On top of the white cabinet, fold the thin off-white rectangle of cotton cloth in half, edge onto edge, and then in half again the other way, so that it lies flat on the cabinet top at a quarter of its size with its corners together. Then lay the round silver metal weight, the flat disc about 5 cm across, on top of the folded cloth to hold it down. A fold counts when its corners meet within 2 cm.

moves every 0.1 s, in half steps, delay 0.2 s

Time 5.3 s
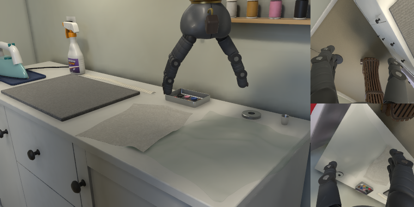C520 R523540389500600500400500498126t500425645i523574647m500574647r477574647e539435318 L328520468500600500600500502126t500576645i523426647m500426647r477426647e330478383

hold
Ri500503499r500503499
Ri500511495r500511495
Ri500517491r500517491
Ri500519489r500519489
Ri500517489r500517489
Ri500512491r500512491
Ri500509493r500509493
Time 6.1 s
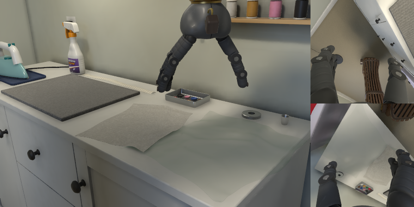C520 R523540389500600500400500498126t500425645i523588640m500574647r477588640e539435318 L328520468500600500600500502126t500576645i523426647m500426647r477426647e330478383

hold
Rt500501500m500499500
R496502501500506500500t500509500m500491500
R487504504500518500500t500512500m500488500
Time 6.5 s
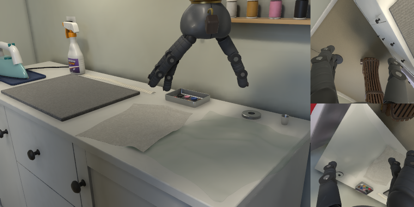C520 R523540389500600500400500498126t500424645i523603629m500574647r477603629e539435318 L328520468500600500600500502126t500576645i523426647m500426647r477426647e330478383

R477508508500530500500t500511500m500489500
R471510511500538500500t500509499m500490499
R466512513500542500500t500508499m500489499
R464512515501542499500t500507500m500489500
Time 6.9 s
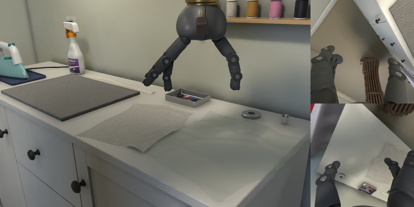C520 R520541390500600500401500515107t500436645i523603629m500561647r477603629e535454311 L328520468500600500600500502126t500576645i523426647m500426647r477426647e330478383

R464512512500544500500t500506500m500488500
R467512512500544500500t500507500m500487500
R467512512500544500500t500508500m500488500
R466512513500544500500t500509500m500488500
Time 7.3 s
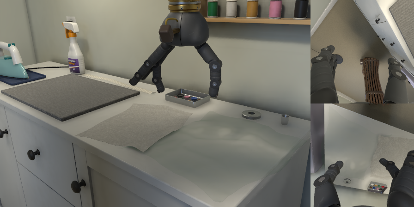C520 R512544393500600500411500546087t500443645i523603629m500548647r477603629e527471310 L328520468500600500600500502126t500576645i523426647m500426647r477426647e330478383

R466512513500542500500t500509500m500488500
R466512513500542500500t500509500m500488500
R467512512501544499500t500509500m500488500
R467514512501544499500t500509500m500489500
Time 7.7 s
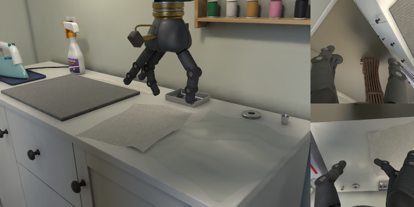C520 R505546396500600500432500573064t500452645i523603629m500534647r477603629e518484312 L328520468500600500600500502126t500576645i523426647m500426647r477426647e330478383

R466512513500542500500t500510500m500495500
R466512513500542500500t500511500m500496500
R466512513500544500500t500512500
R466512510500544500500t500512500
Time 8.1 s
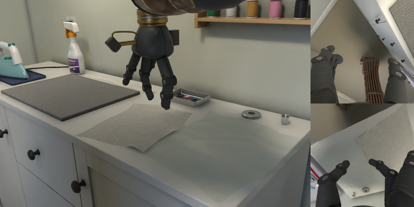C520 R497549399500600500460500591043t500462645i523603629m500523647r477603629e508494314 L328520468500600500600500502126t500576645i523426647m500426647r477426647e330478383

R467512512500544500500t500502499m500497499
R467512512500542500500t500509497i500498502m500485495r500498502
R466512513500542500500t500505500i500499500m500499500r500499500
R466512513500544500500t500509498i500499501m500491497r500499501
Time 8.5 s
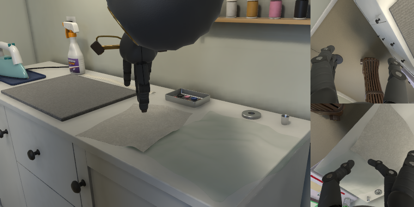C520 R490552402500600500493500600031t500471645i523603629m500520646r477603629e498501317 L328520468500600500600500502126t500576645i523426647m500426647r477426647e330478383

R466512513500544500500t500517495i500497503m500482492r500497503
R467512512500542500500t500501500i500502498m500502501r500502498
R469512510500542500500t500498502m500511504r500503497
R474512511501542499500i500503497
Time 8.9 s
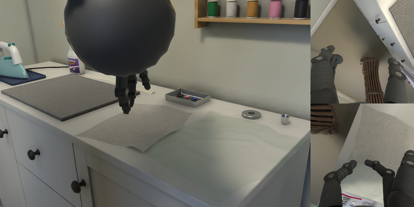C520 R482555405500600500526500597005t500483642i523600632m500506641r477600632e488506320 L328520468500600500600500502126t500576645i523426647m500426647r477426647e330478383

R480518508501532499500t500496502r500502498
R484528504500516500500
R491534503
R496534501
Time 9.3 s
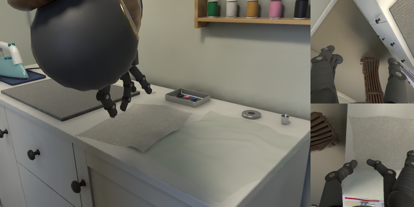C520 R477559407500600500551500586024t500478645i523602629m500520647r477602629e481509322 L328520468500600500600500502126t500576645i523426647m500426647r477426647e330478383

R499526499
hold
hold
R500498500
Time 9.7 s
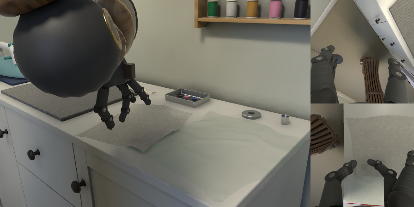C520 R476566407500600500552500586025t500478645i523602629m500520647r477603629e479510322 L328520468500600500600500502126t500576645i523426647m500426647r477426647e330478383

hold
R500500500
R499508499
R497512497
R497510497500502500500
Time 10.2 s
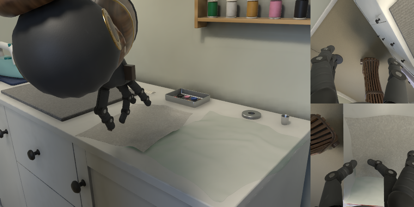C520 R476566407500600500551500586025t500478645i523602629m500520647r477603629e479510322 L328520468500600500600500502126t500576645i523426647m500426647r477426647e330478383

R496508498
R496512498
R497516500
R499512499
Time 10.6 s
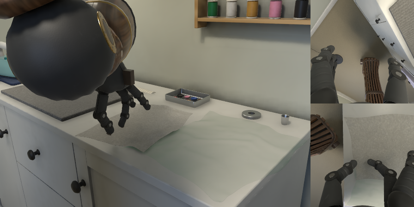C520 R475568407500600500552500585025t500478645i523602629m500520647r477603629e478511321 L328520468500600500600500502126t500576645i523426647m500426647r477426647e330478383

R500506500
hold
hold
R499500499
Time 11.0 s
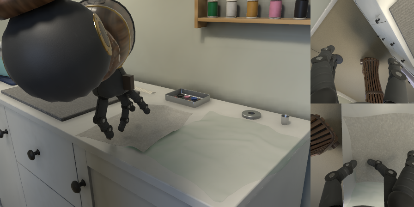C520 R475571407500600500552500585025t500478645i523602629m500520647r477603629e476511321 L328520468500600500600500502126t500576645i523426647m500426647r477426647e330478383

hold
R501502499
hold
R500500500
hold
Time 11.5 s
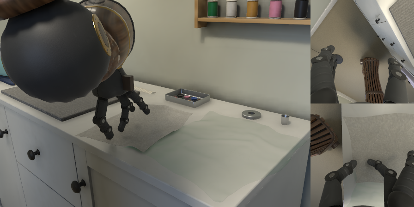C520 R475571407500600500552500585025t500478645i523602629m500520647r477603629e476511321 L328520468500600500600500502126t500576645i523426647m500426647r477426647e330478383

hold
hold
R500500500
R500502500
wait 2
R501500499
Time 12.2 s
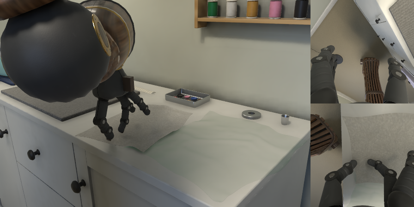C520 R475572407500600500552500585025t500478645i523602629m500520647r477603629e476511321 L328520468500600500600500502126t500576645i523426647m500426647r477426647e330478383

hold
hold
R499500499
hold
R500502500
R500504500
R500504500
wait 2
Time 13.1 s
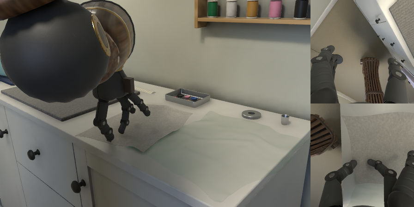C520 R475573407500600500552500585025t500478645i523602629m500520647r477603629e476511321 L328520468500600500600500502126t500576645i523426647m500426647r477426647e330478383

hold
R500502500
R500504500
R500504500
R499504499
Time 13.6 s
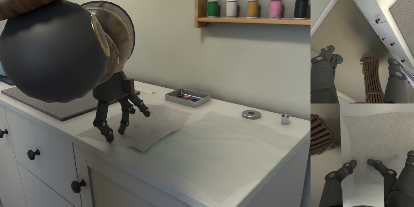C520 R475573407500600500552500585025t500478645i523602629m500520647r477603629e476511322 L328520468500600500600500502126t500576645i523426647m500426647r477426647e330478383

hold
hold
Rt500501500m500499500
R501504499t500505500m500495500
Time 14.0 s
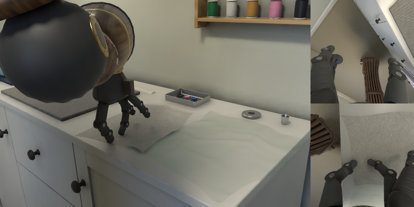C520 R475573407500600500552500585025t500478645i523602629m500520647r477603629e476511321 L328520468500600500600500502126t500576645i523426647m500426647r477426647e330478383

hold
Rt500505500m500495500
Rt500505500m500495500
Rt500505500m500495500
Rm500495500
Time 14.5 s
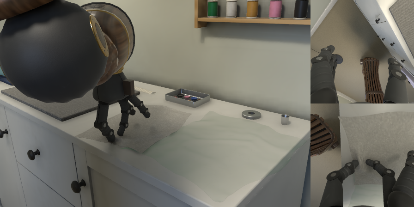C520 R475574407500600500552500585015t500482645i523602629m500516646r477603629e476511321 L328520468500600500600500502126t500576645i523426647m500426647r477426647e330478383

Rt500504500m500495500
R500504500t500504500m500495500
Rt500504500m500495500
Rt500503500m500495500
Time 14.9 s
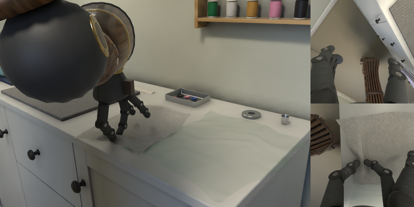C520 R475573407500600500552500585006t500486645i523602629m500511647r477603629e476511322 L328520468500600500600500502126t500576645i523426647m500426647r477426647e330478383

Rt500499500m500495500
Rm500495500
Rm500495500
R500504497m500494500
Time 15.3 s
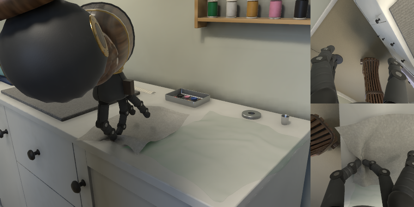C520 R475573407500600500552500585001t500488645i523602629m500506647r477603629e476511322 L328520468500600500600500502126t500576645i523426647m500426647r477426647e330478383

Rt500503499m500496498
Rt500507498i500496504m500492496r500496504
Rt500509497i500494505m500490495r500494505
Ri500494505r500494505
Ri500494505r500494505
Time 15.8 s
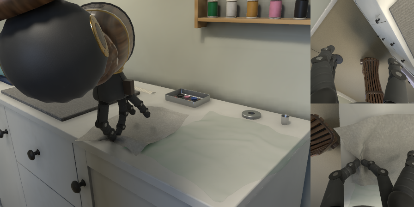C520 R475573407500600500552500585000t500487645i523601630m500504647r477601630e476511321 L328520468500600500600500502126t500576645i523426647m500426647r477426647e330478383

Ri500494505r500494505
Ri500493505r500493505
Rr500493505
R500500500
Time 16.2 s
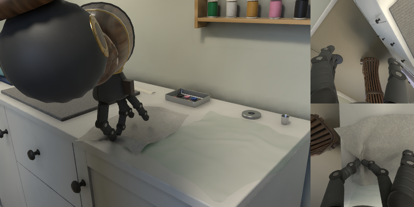C520 R475573407500600500552500585000t500487645i523594636m500504647r477594636e476511321 L328520468500600500600500502126t500576645i523426647m500426647r477426647e330478383

R501494501i500495503r500495503
R503482503i500494503r500497502
R507474507
R511470514i500495502r500498501
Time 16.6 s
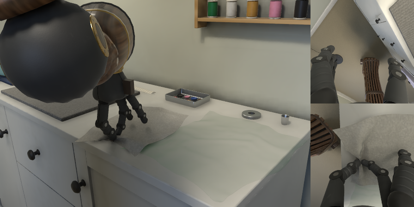C520 R475573407500600500552500585000t500487645i523588640m500504647r477587641e476511322 L328520468500600500600500502126t500576645i523426647m500426647r477426647e330478383

R516470529i500495502r500499500
R526472545i500495502
R532478555i500496502r500498501
R534486559r500496502 L500500500
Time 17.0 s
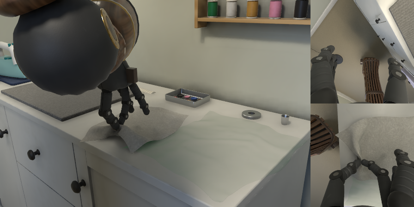C520 R478566412500600500552500585000t500487645i523581643m500504647r477585642e479509328 L328520468500600500600500502126t500576645i523426647m500426647r477426647e330478383

R534492559
R535494560
R535498560r500497501
R535502560
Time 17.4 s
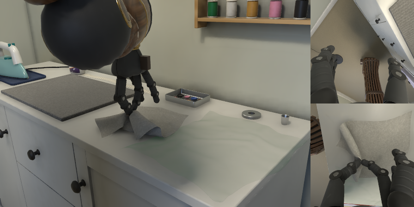C520 R486564425500600499552501585000t500487645i523578645m500504647r477582644e481505342 L328520468500600500600500502126t500576645i523426647m500426647r477426647e330478383

R532508555r500497501
R527512546r500498501
R519518532
R511524520
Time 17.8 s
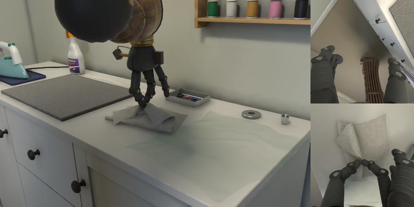C520 R494565438500600499552501585000t500487645i523578645m500504647r477579645e480499355 L328520468500600500600500502126t500576645i523426647m500426647r477426647e330478383

R505522509
hold
hold
hold
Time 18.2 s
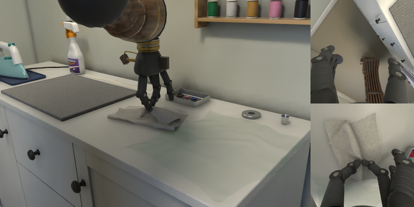C520 R496569442500600500552500585000t500487645i523578645m500504647r477578645e479497359 L328520468500600500600500502126t500576645i523426647m500426647r477426647e330478383

hold
R494500497
R487500493
R486500491
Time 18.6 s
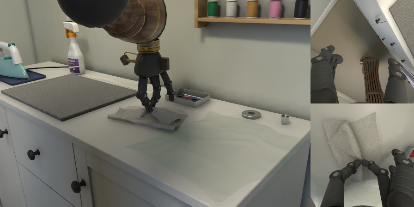C520 R496569442500600500552500585000t500487645i523578645m500504647r477578645e479497359 L328520468500600500600500502126t500576645i523426647m500426647r477426647e330478383

R489498491
R493498493
hold
hold
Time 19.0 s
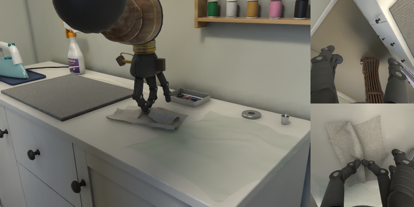C520 R493569440500600500552500585000t500487645i523578645m500504647r477578645e479499356 L328520468500600500600500502126t500576645i523426647m500426647r477426647e330478383

hold
hold
R497482494
R493466487
R486468477
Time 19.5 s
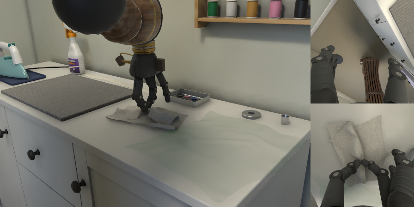C520 R493568440500600500552500585000t500487645i523578645m500504647r477578645e479499356 L328520468500600500600500502126t500576645i523426647m500426647r477426647e330478383

R482478470
R489488480
hold
R500500500
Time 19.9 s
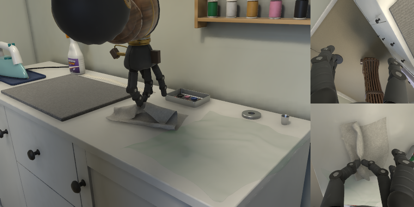C520 R490563435500600500552500585000t500487645i523578645m500504647r477578645e480502350 L328520468500600500600500502126t500576645i523426647m500426647r477426647e330478383

hold
hold
hold
R505500509
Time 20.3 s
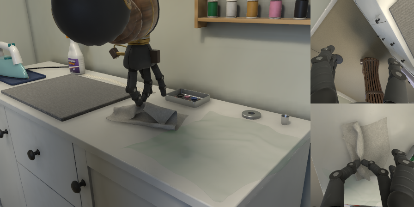C520 R490563435500600500552500585000t500487645i523578645m500504647r477578645e480502350 L328520468500600500600500502126t500576645i523426647m500426647r477426647e330478383

R511504517
R515514522
R515522522
R509524516
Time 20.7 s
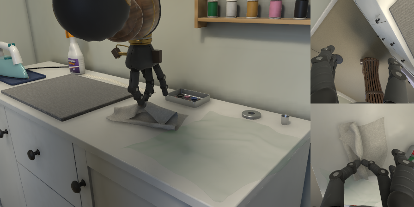C520 R492564438500600500552500585000t500487645i523578645m500504647r477578645e480500353 L328520468500600500600500502126t500576645i523426647m500426647r477426647e330478383

R505520509
R501510504
hold
R499500499
